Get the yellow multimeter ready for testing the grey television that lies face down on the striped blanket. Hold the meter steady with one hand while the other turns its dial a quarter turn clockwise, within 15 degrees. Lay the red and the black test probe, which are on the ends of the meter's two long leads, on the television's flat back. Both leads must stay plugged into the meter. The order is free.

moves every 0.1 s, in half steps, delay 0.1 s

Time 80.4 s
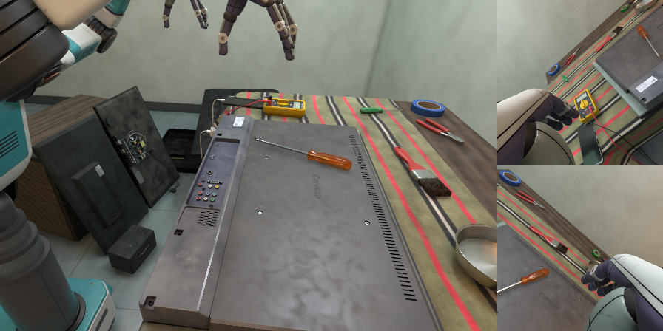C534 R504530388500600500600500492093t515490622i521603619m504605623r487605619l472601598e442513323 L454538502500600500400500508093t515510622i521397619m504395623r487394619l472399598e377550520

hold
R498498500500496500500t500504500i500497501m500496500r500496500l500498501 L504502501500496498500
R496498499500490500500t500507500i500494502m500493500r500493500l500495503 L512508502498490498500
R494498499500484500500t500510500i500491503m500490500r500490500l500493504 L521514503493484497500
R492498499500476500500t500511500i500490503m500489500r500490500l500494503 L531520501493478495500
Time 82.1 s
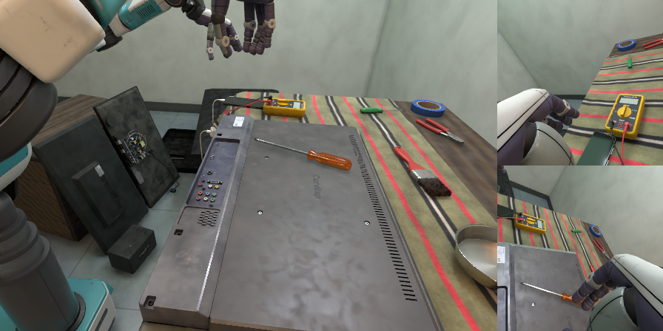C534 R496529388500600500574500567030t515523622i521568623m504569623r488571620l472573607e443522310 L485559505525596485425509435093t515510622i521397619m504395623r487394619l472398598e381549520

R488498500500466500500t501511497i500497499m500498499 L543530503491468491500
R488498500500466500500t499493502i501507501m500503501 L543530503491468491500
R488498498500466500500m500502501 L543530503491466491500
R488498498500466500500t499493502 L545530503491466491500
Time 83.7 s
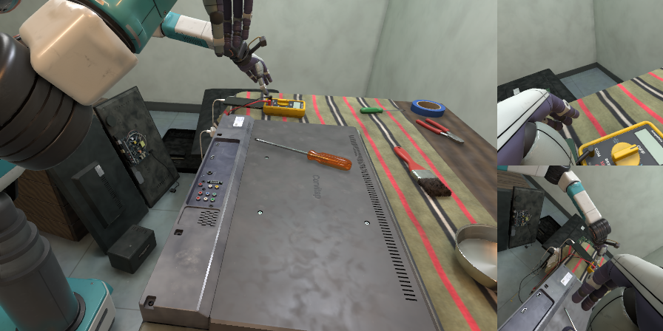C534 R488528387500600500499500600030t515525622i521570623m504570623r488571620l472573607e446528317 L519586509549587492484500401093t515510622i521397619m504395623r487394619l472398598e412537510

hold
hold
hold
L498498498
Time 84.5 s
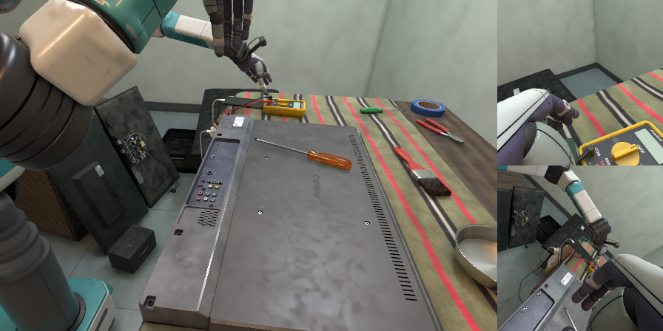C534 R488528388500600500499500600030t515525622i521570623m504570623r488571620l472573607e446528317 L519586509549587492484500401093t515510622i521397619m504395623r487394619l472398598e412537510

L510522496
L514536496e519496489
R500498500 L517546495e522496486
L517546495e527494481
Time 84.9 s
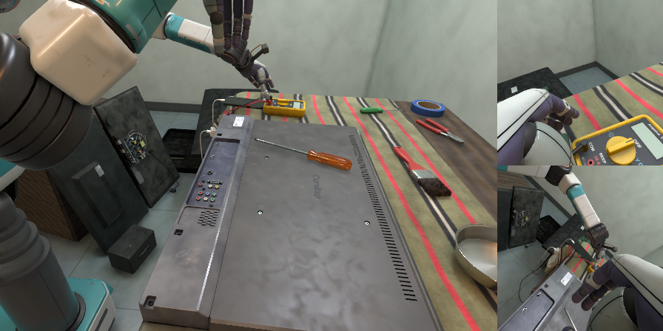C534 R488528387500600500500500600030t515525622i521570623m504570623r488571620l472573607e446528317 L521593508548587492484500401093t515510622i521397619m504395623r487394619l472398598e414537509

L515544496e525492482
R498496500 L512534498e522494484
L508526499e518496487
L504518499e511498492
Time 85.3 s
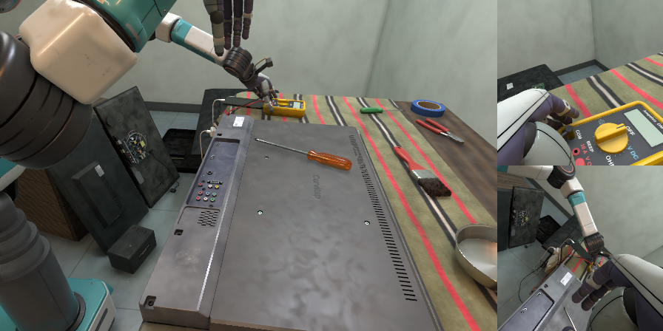C534 R488528388500600500500500600030t515525622i521570623m504570623r488571620l472573607e446527317 L525602508549587492484500401093t515510622i521397619m504395623r487394619l472398598e420536505

L502510500e507494493
L500504500
hold
hold
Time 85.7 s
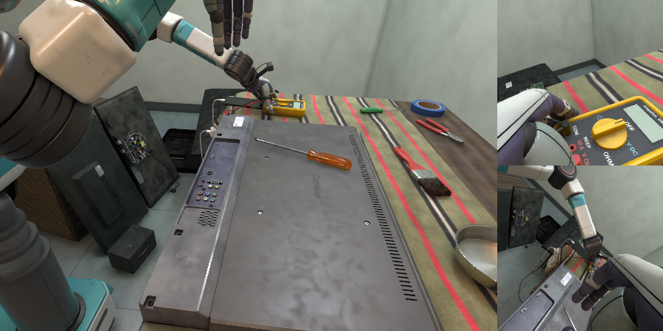C534 R488528388500600500500500600030t515525622i521570623m504570623r488571620l472573607e446527317 L525604508549587492484500401093t515510622i521397619m504395623r487394619l472398598e422535503

hold
Lt500497500i500503501m500503500r500504500l500502501
Lt500495500i500504501m500505500r500505500l500503502
Li500504501m500505500r500505500
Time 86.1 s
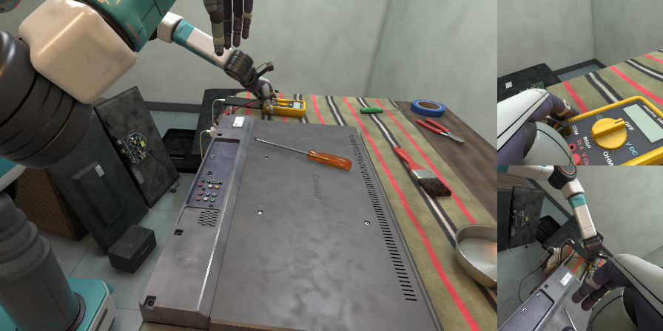C534 R488528388500600500500500600030t515525622i521570623m504570623r488571620l472573607e446527317 L525604508549587492484500401093t515508622i521398619m504396623r488397620l472400599e422535503

Lt500495500i500499500m500505500r500505500
Lt500495500i500497499m500505500r500505500l500503501
Lt500495500m500505500r500502500l500503502
Lt500495500m500505500r500499500
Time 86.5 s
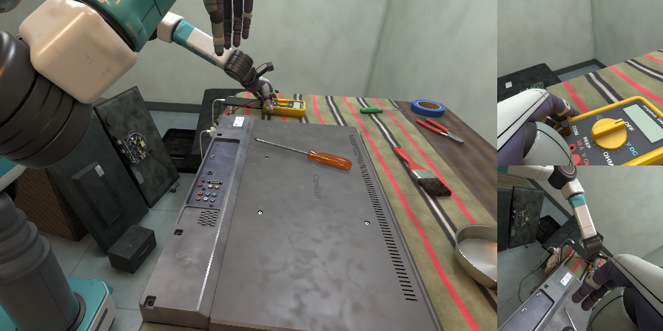C534 R488528388500600500500500600030t515525622i521570623m504570623r488571620l472573607e446527317 L525604508549587492484500401087t515502622i521397619m504403623r488402619l472403601e422535503

Lt500492501i500504501m500502500r500501500
Lt501472499i499514503m500508500r500505501l500501501
Lt503453493i499523504m500514500r500508501
Lt504447488i499524503m500517499r500509501
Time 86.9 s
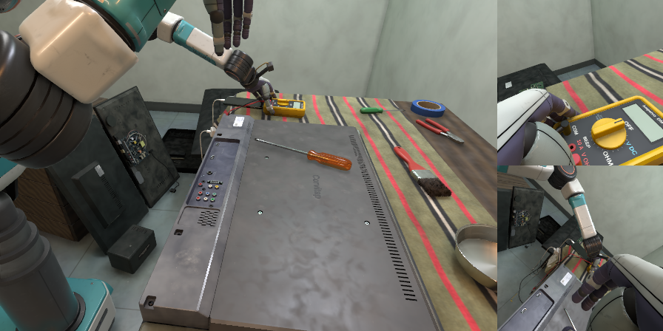C534 R488528388500600500500500600030t515525622i521570623m504570623r488571620l472573607e446527317 L525604508549587492483500401082t515500622i521401620m504403623r487402619l472405602e422535503

Li499524503m500518499r501509501
R498500502500498498500 L500494502r501509501l501501501
R495502509499492496500 L500484502t503448487m501518499r501509501
R493504517497486494500 L498472498500500500500
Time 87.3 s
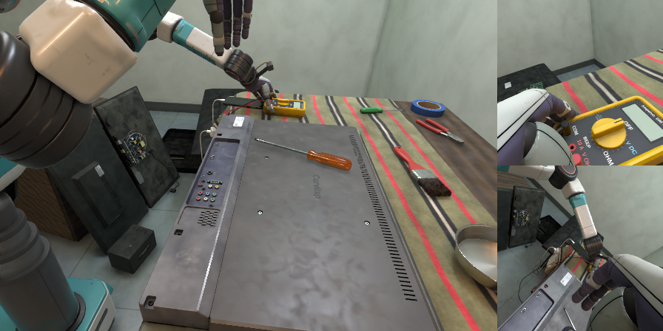C534 R488528388501600500498500600030t515525622i521570623m504570623r488571620l472573607e446527317 L525603508549587492483500401081t516499623i521402621m503404623r487403619l472406602e422535504

R490506524496482490500 L495460495502504500500
R488508526496478486500 L492450489504510497500
R487510530496474486500 L489444481507516495500
R485510533496472486500 L484442474509524494500
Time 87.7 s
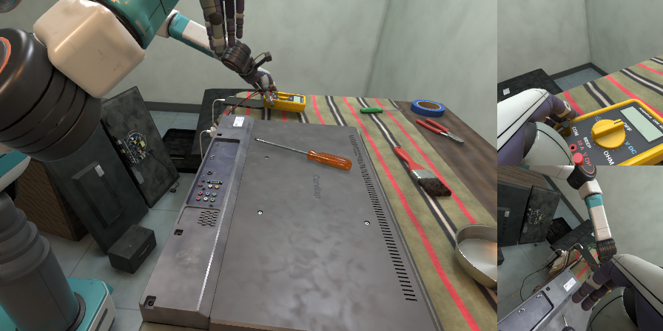C534 R487530393509600498483504598030t515525622i521570623m504570623r488571620l472573607e447528321 L524595506549587491478502402080t516498623i521402621m503404623r487404619l472406602e419533505

R485510533496472485500e504494524 L479446469511530494500
R485508533496474485500e499482516 L476448465511534492500
R485508533496474486500e499484518 L476448463511536492500
R485512531496472486500e501492520 L476450463513534492500
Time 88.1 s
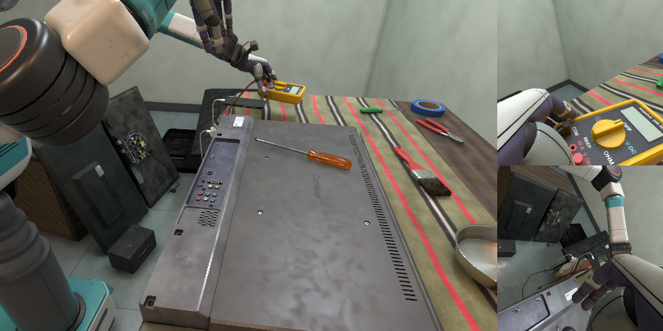C534 R484532401521598497464510593030t515525622i521570623m504570623r488571620l472573607e447526326 L520583499550585487456512411080t516498623i521402621m503404623r487404619l472406602e409532510

R487512530496472485500e504500524 L478458465513534492500t501449487i500524503r501510501
R485508533496472485500e502500526 L478464465513536492500
R487510532496474486500 L476474465511536492500
R487510530496474486500 L478478463511534492500
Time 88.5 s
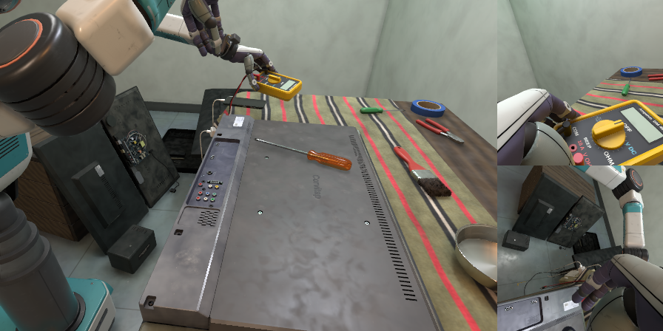C534 R482534408532595500446518582030t515525622i521570623m504570623r488571620l472573607e448525331 L515575491551584482435523428080t516498623i521402621m503404623r488404619l472406602e400537515

R487512530494472485500 L476486463513534492500
R487512532494472485500 L476488463513534492500
R485510533496474486500e499492522 L476488465511534492500
R485510531496472486500e497486517 L478486463511536492500
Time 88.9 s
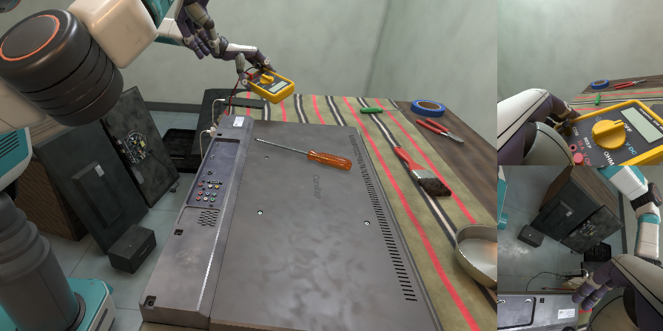C534 R479537416542591503433528568030t515525622i521570623m504570623r488571620l472573607e448525337 L510572483550583477421534449080t516498623i521402621m503404623r488404619l472406602e393544518

R486510528496472485500 L478486463511536492500
R487510530496472485500e492476513 L476486465513534492500e488514502
R489512530496474486500e490470512 L476490465513534494500e484526503
R489510530496474486500e488472514 L478486465511536492500
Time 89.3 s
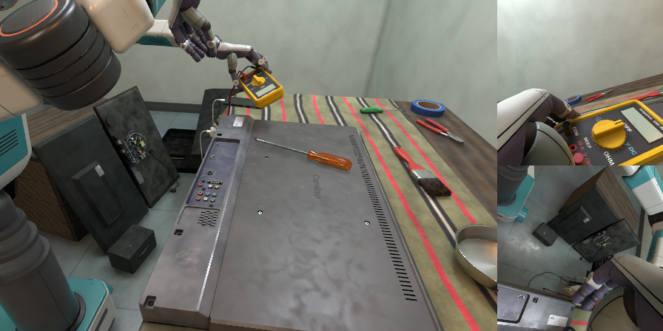C534 R477540423550586510424539552030t515525622i521570623m504570623r488571620l472573607e447522341 L505570474548583472412542476080t516498623i521402621m503404623r488404619l472406602e388548519

R489512532496474486500e489476518 L478486465511536492500t500449486i499523502m502519499r500510501
R491512536496476488500e490482524 L478484465513534492500
R498520541496480490500e489484532 L476486463513534492500
R511526547499486492500e488486540 L478488465511534492500
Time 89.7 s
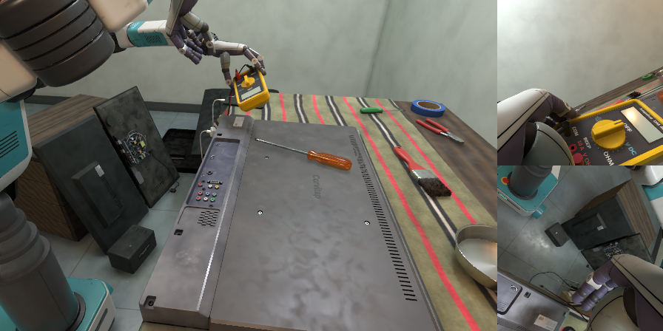C534 R475543431556581518419547535030t515525622i521570623m504570623r488571620l472573607e444516345 L501567466544584468412548504080t515498623i521402621m504404623r487404619l472406602e386552519

R518528550499492496500e485488549 L479490469511532494500
R519528546500496498500e487496549 L483490472509526494500
R518522536e492506540 L486490478507520495500
R512514522 L492494487504512497500
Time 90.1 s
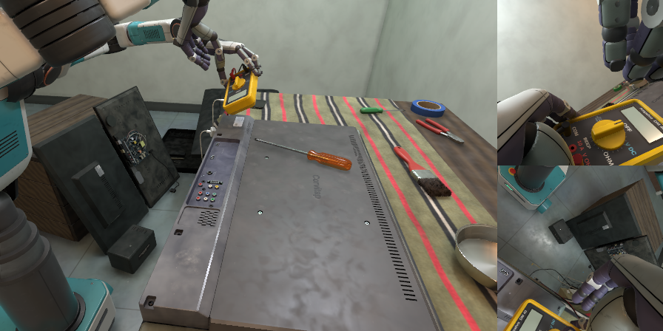C534 R479549441557580520419550530030t515525622i521570623m504570623r488571620l472573607e441514355 L497566460541584465418551527080t515498623i521402621m504404623r487404619l472406602e385552519

R506506509 L497496494
hold
hold
hold
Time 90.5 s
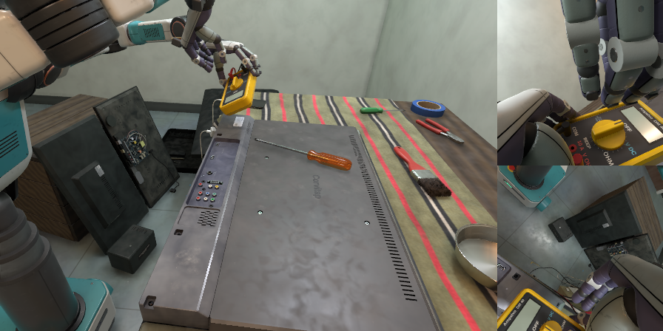C534 R481550443557580520419550530030t515525622i521570623m504570623r488571620l472573607e441515359 L496565458540585465419551530080t515498623i521402621m504404623r487404619l472406602e386552519

hold
hold
R498498498 L498498500
hold
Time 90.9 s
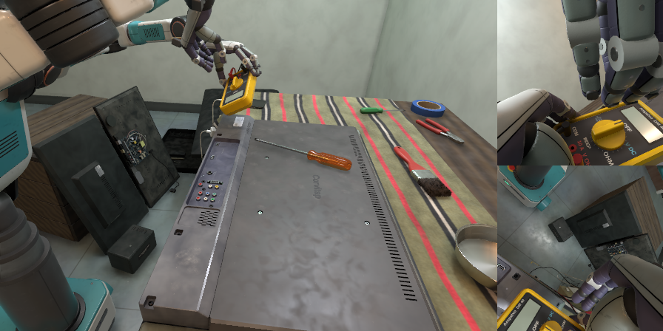C534 R481550443557580520419550530030t515525622i521570623m504570623r488571620l472573607e441515359 L496565458540585464419551530080t515498623i521402621m504404623r487404619l472406602e386552519

hold
hold
R506508501t500501500m500499500r500498500l500498500
R515518504500498498500t501508498i499496499m500497499
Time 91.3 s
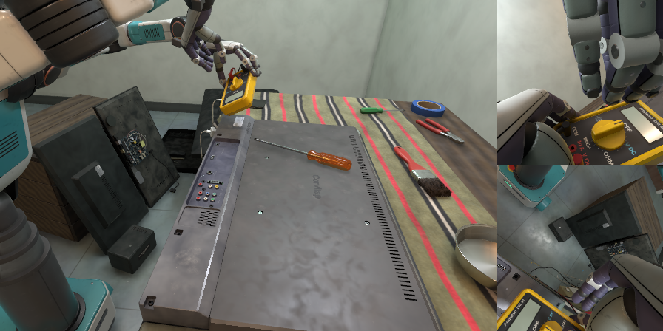C534 R481550443557580520419550531030t515525622i521570623m504570623r488571620l472572607e441515359 L496566458540585465419551530080t515498623i521402621m504404623r487404619l472406602e386552519

R523530506498496498500t500501500i500499500m500498500 Li500521503r500511501
R528534508498496500500t500505499i500498500m500498499
R530536507t501513496i500494499m500496499
R527534506500498498500t500498501i500501500m500501500
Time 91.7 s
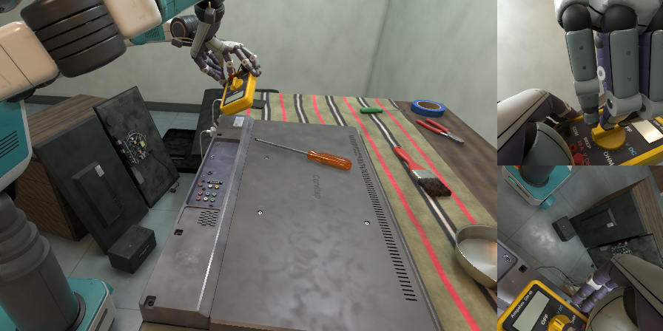C534 R486557445557580521418551528023t515530621i521568623m504568622r488569620l472571607e442520363 L496566459540585465419551530080t515498623i522402621m504404623r487404619l472406602e386552519

R519526505500498498500i500501501m500501501 L498498498
R513518506m500502501
R509512505i500501500
R506508501
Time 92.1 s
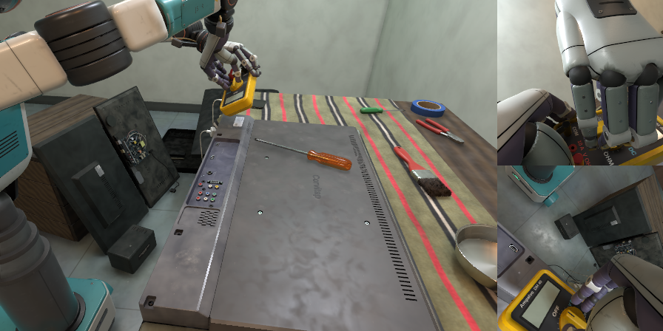C534 R491563446557579521419551527025t515528622i521568623m504568623r488569620l472571607e442524366 L496566458540585465419551530080t515498623i522402621m504404623r487404619l472406602e386552519

R502502500
hold
hold
Rt500504500i500492499m500496500r500495500l500495500
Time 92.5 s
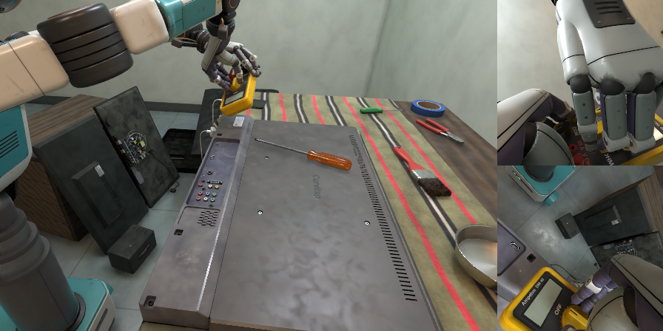C534 R491564446557579521419551527026t515527622i521568623m504568623r488569620l472571607e442525367 L496566458540585464419551530080t515498623i522402621m504404623r487404619l472406602e386552519

Rt500506500i500491499m500495500r500494500l500494500
Rm500495500r500494500l500494500
Rt500505500m500495500r500494500l500495500
Rt500501500m500499500l500496500
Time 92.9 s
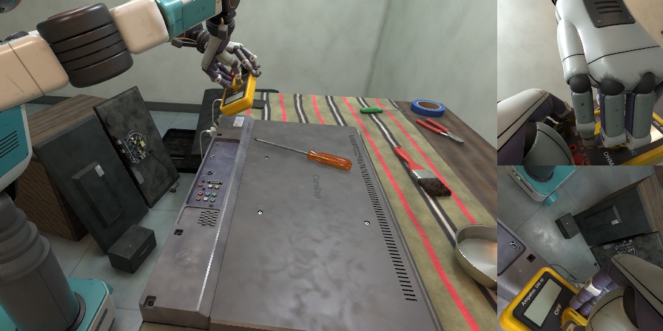C534 R491564446557579521419551527014t515532622i521560622m504563623r488563620l472565607e442525367 L496566458540585464419551530080t515498623i522402621m504404623r487404619l472406602e386552519

Rt501512495i500493498m500496498
Rt503525488i499485495m500493497
Rt504533482i499480493m500490496r500495500l500495500
Rt505534479i498477490m501490495 Lt502450487i499521503r500512502
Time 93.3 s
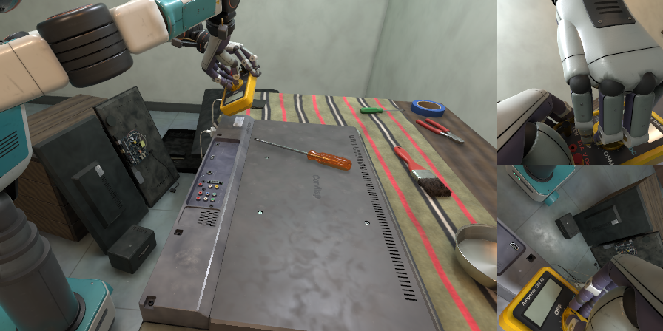C534 R491564446557579521419551527004t516539620i521558622m504559622r488559620l472561607e442525367 L496566458540585464419551530080t515498623i522402621m504404623r487404619l472406602e386552519

Ri498476489r501492497
Rt504527485i496481493m501493497r501491497
Rt502519490i497486495m500496498r501493497
R498498500502502502500t501511495i499490497m499498499r500497499
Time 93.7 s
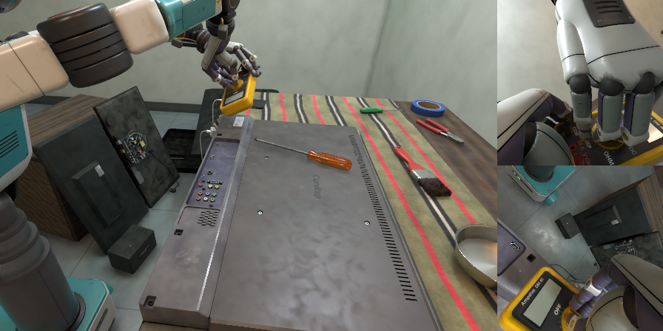C534 R491564446557579521419551527003t517540620i522558622m505558621r488556620l472557607e442525367 L496566458540585465419551530080t516498623i521402621m504404623r487404619l472406602e386552519

R498498500507508503500t500507497i499493498m499500500
R498500500513516504500t499504499i500495499m500501501r500499500e510498474
R498500498517524507500t499502500i500496499
R498500500520528509500t499501500i500497499m500501500
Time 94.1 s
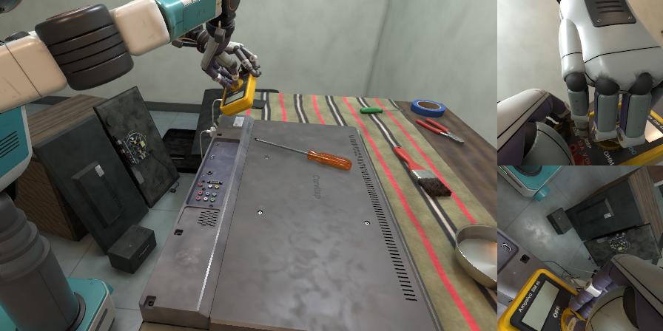C534 R491564446557579521420547537005t516538621i521558622m504559622r487557620l472557607e443525364 L496566458540585465419551530080t516498623i521402621m504404623r487404620l472406602e386552519

R498500500522528511500t500501500i500498500m500501500
R496500501522528511500t500500499
R496500501522528509500t500502499r500497499
R496500503522528509500t500505498i499497499m500499500e508500458
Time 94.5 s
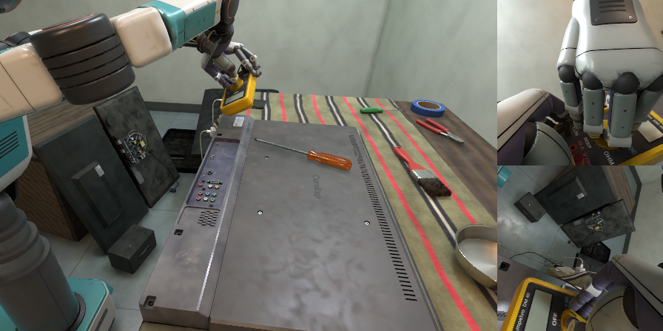C534 R490564447555580522428533561007t515536621i521557622m504560622r487557620l472557607e446527355 L496566458540585465419551530080t516498623i521402621m504404623r487404620l472406602e386552519

R498500502522528509500t501510497i499494498m500498499 Lt500450487m501520500r501511501
R498498500522528509500t502514495i499492498m500497499r500497499
R496500501522528509500t502518492i500488496m500496498r501496499
R496500503522526511500t503527485i499481493m500493497r501495498
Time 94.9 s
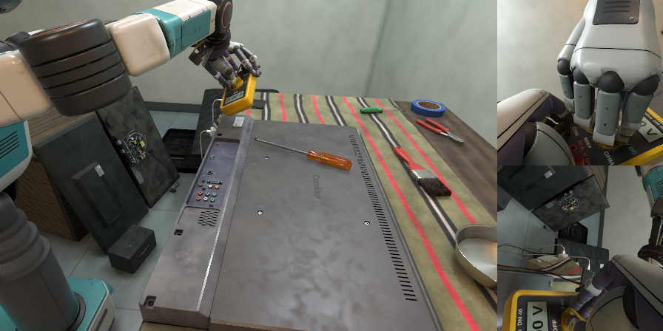C534 R490564447555580523442517579004t516539620i521558622m504558622r487556620l472557607e448527346 L496566458540585464419551530080t516498623i521402621m504404623r487404619l472406602e386552519

R496500503520526511500t503524487i499482493m500494497r501496498
R498500502520528509500t502520491i500485495m500496499l500499500e498488476
R498498502522528509500t501517492i502483494r500499500
R496498503522528509500t501516493i501486495m501497499r500499500
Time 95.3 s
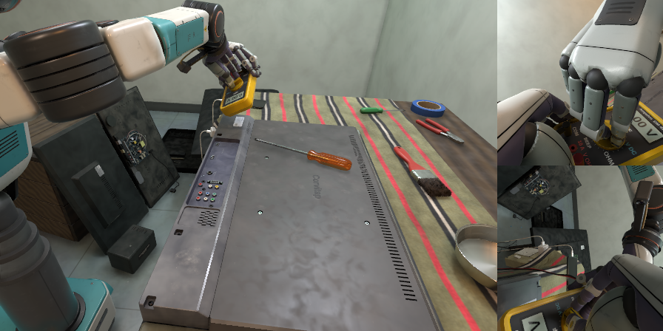C534 R490564448554581524459500591003t516540620i520558622m504557621r488554619l472556607e448526340 L496566458540585464419551530080t515498623i521402621m504404623r487404619l472406602e385552519

R498500502522528509500t500511496i500490497m501498500r500499500
R498498502522528509500t500507498i501492498m500499500e487458494
R498496502520528511500t500509496i500490497r500498499
R498496502520528511500t500508497i500493498m500499499e479448509
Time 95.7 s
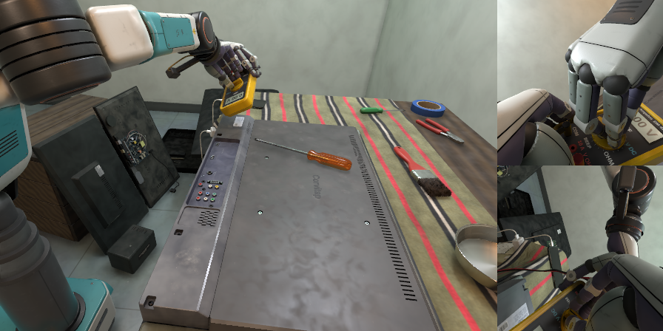C534 R489564448554580526480482596005t516538621i521558622m504558622r487555620l472556607e446520336 L496566458540585465419550530080t515498623i521402621m504404623r487404619l472406602e386552519

R498500502520528509500t499505498i500495499m500501500r500499499e488474502
R496500503518524509500t499502499i500497499
R498498502515520508500t499501500r501500500 Lt499450487i499520503
R500496500511514504500t500501500i500498499m500501500
